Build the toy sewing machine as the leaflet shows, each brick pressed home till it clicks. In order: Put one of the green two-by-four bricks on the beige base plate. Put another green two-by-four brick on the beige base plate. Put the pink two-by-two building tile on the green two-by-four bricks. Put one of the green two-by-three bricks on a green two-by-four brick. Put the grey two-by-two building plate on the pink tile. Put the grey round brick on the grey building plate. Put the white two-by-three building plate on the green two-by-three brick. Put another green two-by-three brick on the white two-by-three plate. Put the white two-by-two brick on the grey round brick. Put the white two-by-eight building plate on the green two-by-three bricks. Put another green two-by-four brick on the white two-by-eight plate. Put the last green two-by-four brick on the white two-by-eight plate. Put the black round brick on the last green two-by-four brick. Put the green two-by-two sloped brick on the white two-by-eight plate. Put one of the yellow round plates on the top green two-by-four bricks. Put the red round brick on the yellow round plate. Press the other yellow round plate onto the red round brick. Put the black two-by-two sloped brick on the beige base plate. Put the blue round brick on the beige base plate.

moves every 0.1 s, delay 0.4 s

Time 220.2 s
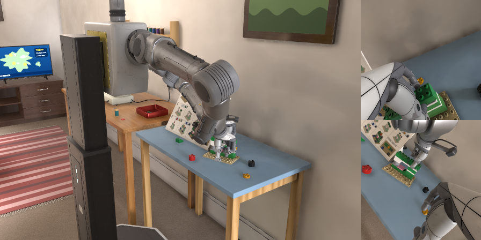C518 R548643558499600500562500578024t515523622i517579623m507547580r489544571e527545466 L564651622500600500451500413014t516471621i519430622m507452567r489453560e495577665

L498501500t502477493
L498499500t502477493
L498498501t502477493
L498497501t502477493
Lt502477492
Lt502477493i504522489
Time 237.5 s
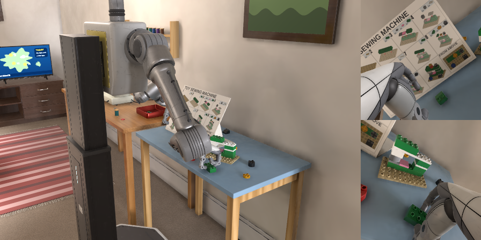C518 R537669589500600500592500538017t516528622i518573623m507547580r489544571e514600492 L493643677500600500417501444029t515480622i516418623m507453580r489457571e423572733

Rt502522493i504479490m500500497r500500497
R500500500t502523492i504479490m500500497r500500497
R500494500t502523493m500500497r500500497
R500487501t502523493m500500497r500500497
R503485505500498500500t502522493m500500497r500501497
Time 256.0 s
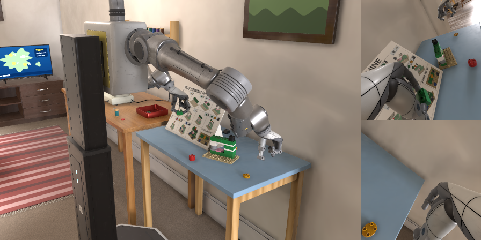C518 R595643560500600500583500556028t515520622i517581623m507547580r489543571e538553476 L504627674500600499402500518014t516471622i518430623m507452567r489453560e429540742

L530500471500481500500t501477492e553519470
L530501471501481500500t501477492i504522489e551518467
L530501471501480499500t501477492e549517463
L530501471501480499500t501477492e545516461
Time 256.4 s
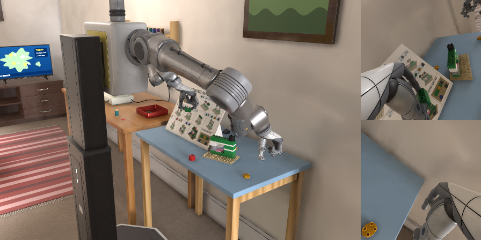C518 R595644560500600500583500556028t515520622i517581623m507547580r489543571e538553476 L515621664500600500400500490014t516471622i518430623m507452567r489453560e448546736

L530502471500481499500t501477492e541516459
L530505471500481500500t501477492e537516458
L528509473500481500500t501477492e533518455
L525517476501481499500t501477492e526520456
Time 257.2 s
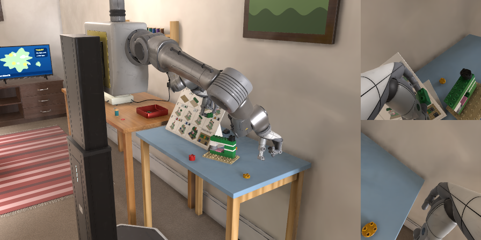C518 R595644560500600500583500556028t515520622i517581623m507547580r489543571e538553476 L541623641499600500421499439014t516471622i518430623m507452567r489453560e484561706

L501524499500490499500t501477492
L499518500500494499500t501477492
L499513500500497500500t501477492
L499508500t501477492
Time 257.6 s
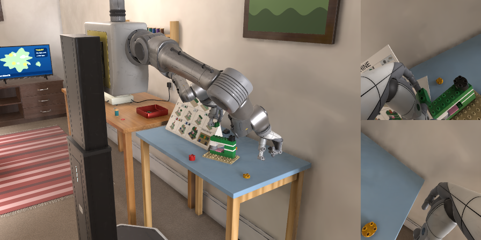C518 R595644560500600500583500556028t515520622i517581623m507547580r489543571e538553476 L548634634499600500439500421014t516471622i518430623m507452567r489453560e489571691

Lt501477492
Lt501477492
Lt501478492
Lt501478492
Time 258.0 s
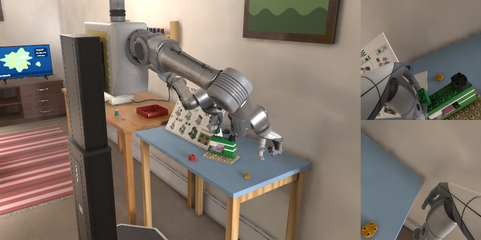C518 R595643560500600500583500556028t515520622i517581623m507547580r489543571e538553476 L548641634500600500447500415014t516471622i518430623m507452567r489453560e488576686

Lt501477492
L498500501t501477492
Lt501478492
L499500501t501478492
Lt501478492
Lt501478493
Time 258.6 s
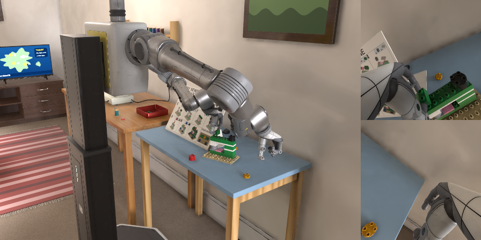C518 R595643560500600500583500556028t515520622i517581623m507547580r489543571e538553476 L548642634499600500447500415014t516471622i518430623m507452567r489453560e488577686

Lt501478493
L497501500t501478492
L495502499t501477492
L494504498t501477492
L496505499t501478492
L497504499t501478492
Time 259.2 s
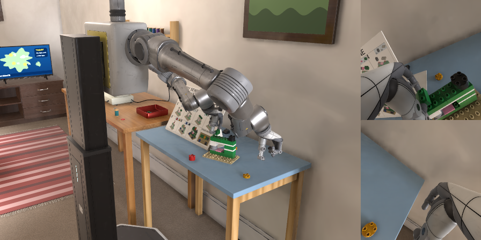C518 R595644560500600500583500556028t515520622i517581623m507547580r489543571e538553476 L548642634499600500447500415014t516471622i518430623m507452567r489453560e488577686

L498502500t501478492e503496500
Lt501478493
Lt501478493
Lt501478492
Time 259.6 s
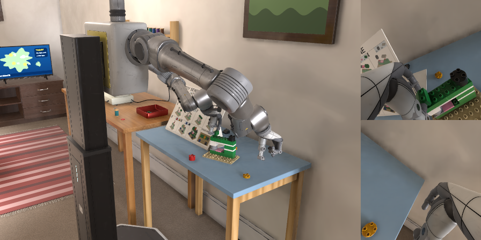C518 R595643560500600500583500556028t515520622i517581623m507547580r489543571e538553476 L547643634499600500447500415014t516471622i518430623m507452567r489453560e487578686

L499501500t501477492
Lt501477492
Lt501478492
L499501500t501478492
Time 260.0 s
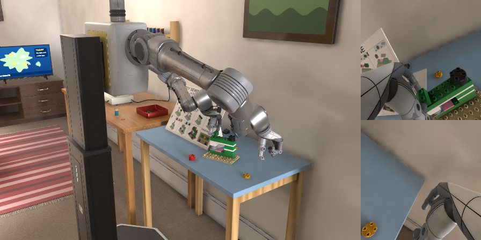C518 R595643560500600500583500556028t515520622i517581623m507547580r489543571e538553476 L547644634499600500447500415014t516471622i518430623m507452567r489453560e488577686

L499502500t501478492
L499503500t501478493
L499504501t501478493
L499505501t501478493
L499507500t502477493
L499508500t502477493
L499509500t502477493
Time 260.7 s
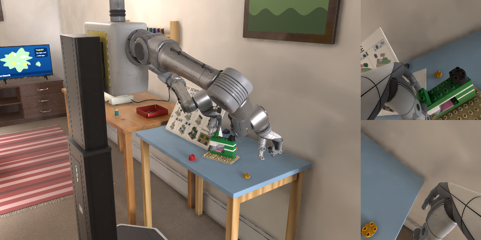C518 R595643560500600500583500556028t515520622i517581623m507547580r489543571e538553476 L547644633499600500447500415014t516471622i518430623m507452567r489453560e487578686

L499509500t502477493
L499510500t502477493
Lt502477493
Lt502477493
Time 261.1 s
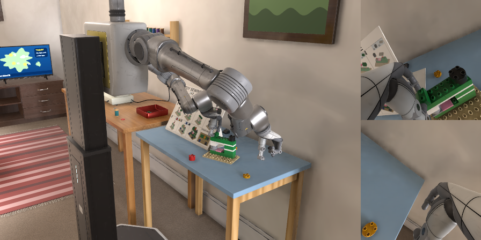C518 R595643560500600500583500556028t515520622i517581623m507547580r489543571e538553476 L547646634500600500447500415014t516471622i518430623m507452567r489453560e487578685

Lt502477493
Lt502477494i504521491
R497503502500501500500 L498507500t501488497i502511496
R492508505501504500500 L499505500500500500500t500500501i499500500
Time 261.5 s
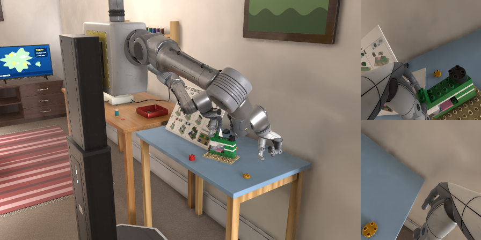C518 R595643560500600500583500556028t515520622i517581623m507547580r489543571e539553476 L547646634500600500447500415015t516472621i518430622m507452567r489453560e487579685

R484515510502508501500 L499502500t500501500i499500500
R475522515503513502500 L499500500t500501500i500499500
R470525518504515502500 L498494500i500499500
R469526518504515501500 L498487500t500501500
R473523516503514501500 L497484502t499504500i499495500m500500501e504489505
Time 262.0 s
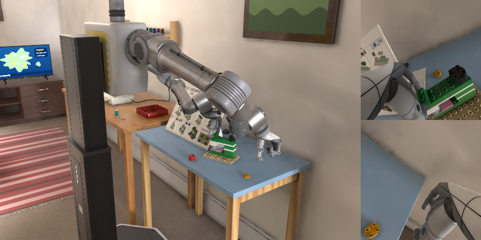C518 R593646561500600501585500553028t515520622i517581623m507547580r489543571e538555477 L547646634500600500447500415016t516473621i518429622m507452567r489453560e487579685

R478520513503511501500 L494487504t499508501i499491501m500501506r500502505
R485516509502508500500 L488492510t499506501i499492501m500502508r500503507
R492514505501504500500 L479497516500499500500m500502508r500502508
R497510502500502500500 L470501523500498500500m500500506r500501506e483501526
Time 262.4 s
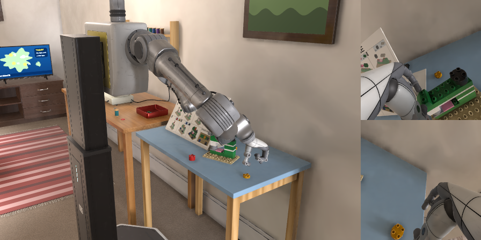C518 R582655569498600507594500535028t515520622i517581623m507547580r489543571e531572479 L547643633500600500447500415018t516474621i518428622m507452567r489453560e487578686

R499505500 L462504530500497500500m500499505e477501532
L458504533r500500502e472501535
L456504534500498500500r500500501e468501535
L456504534500497501500r500500501e467500534
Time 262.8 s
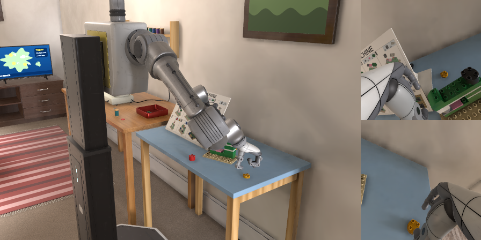C518 R578662572498600509597500526028t515520622i517581623m507547580r489543571e525583482 L541640638500600500448500415028t515480622i517419623m507454576r489456568e485577691

L456504534500497501500e465498533
L456505534501497500500e464496532
L456505534501497500500e463493530
L459505532e463492528
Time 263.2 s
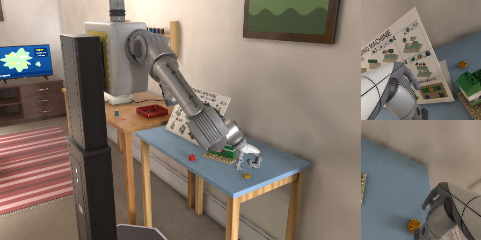C518 R578662572498600509597500525028t515520622i517581623m507547580r489543571e524584482 L524641652501600500450500413029t515481622i517419623m507453580r489456571e473578705

L463504529500498501500e465491525
L468503525500498501500e470491520
L473503520500498501500e475491516
L480503515e481493512
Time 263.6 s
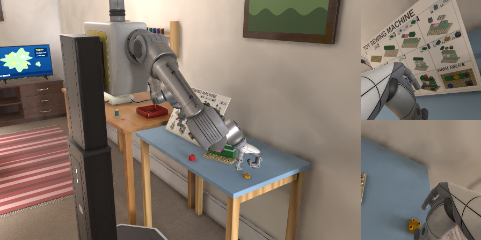C518 R578662572498600509597500525028t515520622i517581623m507547580r489543571e524584482 L507642665501600500454501411029t515481622i517419623m507453580r489456571e458577718

L486502511500499500500e486494509
L491501507
hold
hold
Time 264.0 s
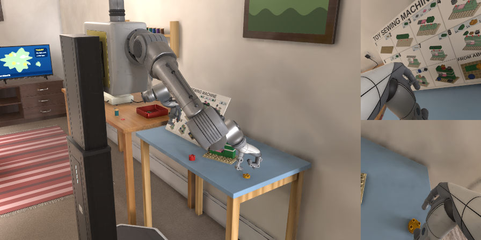C518 R578662572498600509597500525028t515520622i517581623m507547580r489543571e524583482 L495643675500600500456500410029t515481622i517419623m507453580r489456571e445574726

hold
R498507499t500503500i500497500
R498514498t501504501i501496501
R498518498i501496501e498505503
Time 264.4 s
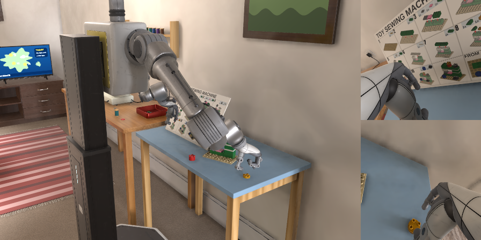C518 R578662572498600509597500525028t515520622i517581623m507547580r489543571e524584482 L492643677500600500456500410029t515481622i517419623m507453580r489456571e441573729

R498518499t501504500i501495500
R499515499t501504500i500495500
R499511500t501505500i500495500
Rt501504500i500495500
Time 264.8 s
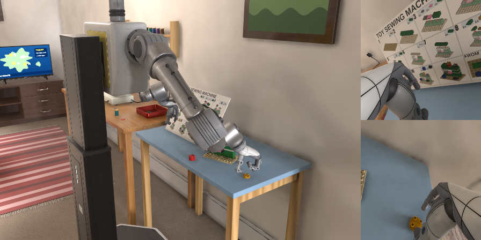C518 R577666571498600509597500525024t515522622i517578624m507547580r489543571e523585483 L492643677500600500456500410029t515481622i517419623m507453580r489456571e441573729

R499502500t501505500i501495500
Rt500501500i500499500
Rt500504499i501496499m500500498r500500498
Rt500507498i501493498m500500496r500500497
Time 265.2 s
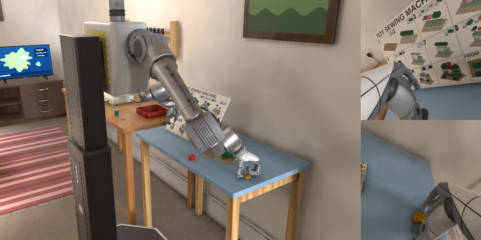C518 R577671571498600509597500525017t516527622i518573623m507547580r489543571e522588484 L492643677500600500456500410029t515481622i517419623m507453580r489456571e441573729

Rt500507498r500500497 L499501500
Rt501508498i501493498m500500497r500500497
R499500500t500505499i500496499m500500497r500500497
R499498500m500500497r500500497
R499495500t500504500m500500497r500501497
R499491500
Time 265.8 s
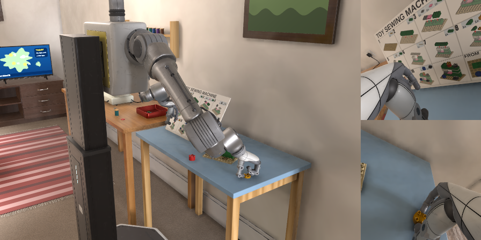C518 R577671571498600509597500525014t516529622i518571623m507547577r489543569e522588484 L492643677500600500456500410029t515481622i517419623m507453580r489456571e441573729

R499484500500498500500t500505499i501495499r500501499
R498477502501496500500t500505499m500501498r500501499
R496467507500492500500t500503499i500497499e518473491
R493460515500489500500t500503499m500501500e524469494
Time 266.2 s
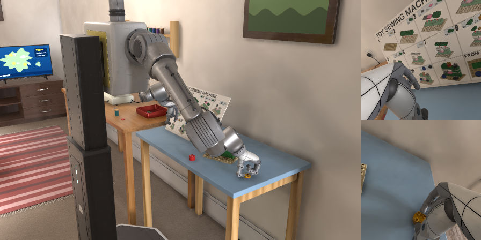C518 R577670571498600509597500525013t516530622i518570623m507547573r489544565e522587484 L492643677500600500456500410029t515481622i517419623m507453580r489456571e441573729

R489459528500486500500i500496498m500500501r500500501
R484464539500484500500t500504499i501495498
R480472548500483501500t500504499i501496499r499500500
R479477552500484501500t500503499
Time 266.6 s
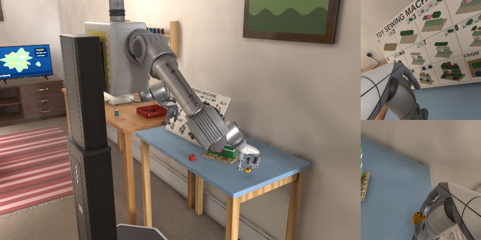C518 R577662572497600510596500529013t516530622i518570624m507548571r489545564e525581481 L492643677500600500456500410029t515481622i517419623m507453580r489456571e441573729

R478481553500484500500t500504499e527505532
R478482553500484500500t500503499
R479482553501484500500t500504499i500496498r501500500
R480485550501484501500t500505499i500495498m500500499
